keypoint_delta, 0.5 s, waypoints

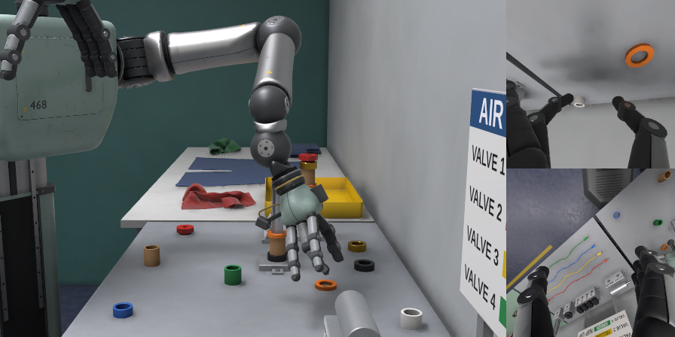R -268 8 842, 0 100 0, 60 0 80, 126, tips 0 -75 145, 23 74 147, 0 74 147, -23 74 147. L 138 361 1058, 45 86 -24, 43 2 90, 59, tips 0 43 145, 23 -103 129, 0 -34 146, -23 -101 130. Base. Camera 445, 0 18 98, 100 0 0

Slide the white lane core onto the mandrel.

R501500501 L602509442502492446479494486t500494500i500502502m500502500r500500501 B500500500
